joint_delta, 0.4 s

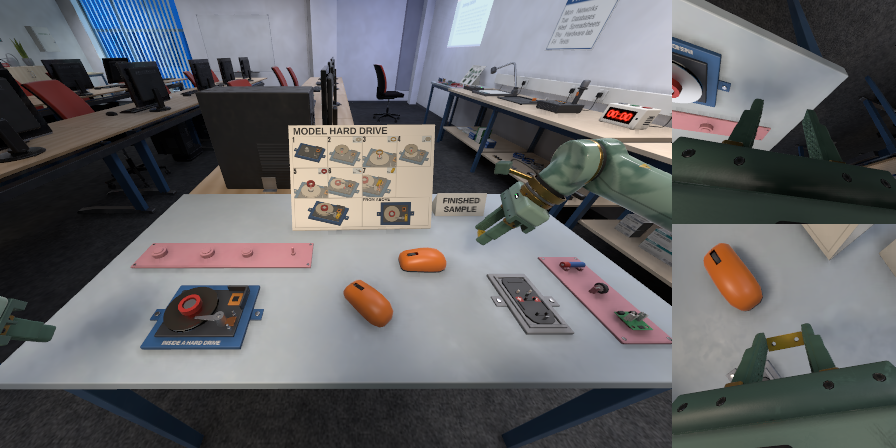R joints 68 81 -43 92 -107 96 -71, 530 -465 89, 28 33 -90, 78 -63 1, 42. L joints 145 79 -121 133 -134 100 -160, 478 361 124, 40 14 -91, 1 99 15, 48. Torso joints 184. Base. Camera 223 -22 429, 77 -20 -61, -26 -97 0

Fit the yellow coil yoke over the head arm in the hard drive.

R505449501646452491645495
